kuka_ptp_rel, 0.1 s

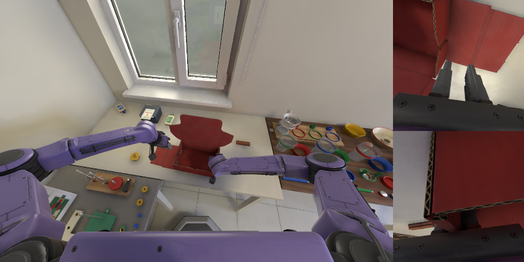R joints 65 39 76 114 -128 -93 132, 463 -120 29, 53 -11 -84, 21 98 0, 13. L joints 81 54 79 109 -89 -65 65, 508 161 105, 24 -24 -94, 22 96 -19, 26. Torso joints 816. Base. Head 0 52. Camera 126 0 726, 62 0 -78, 0 -100 0

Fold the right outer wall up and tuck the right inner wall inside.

R: PTP_REL {A1 -0.04, A2 -0.07, A3 -0.02, A4 -0.11, A5 -0.06, A6 0.05, A7 -0.01}
R: GRIP(4.0)
L: PTP_REL {A1 -1.18, A2 0.71, A3 1.34, A4 -4.07, A5 6.17, A6 -1.97, A7 -5.84}
L: GRIP(0.0)
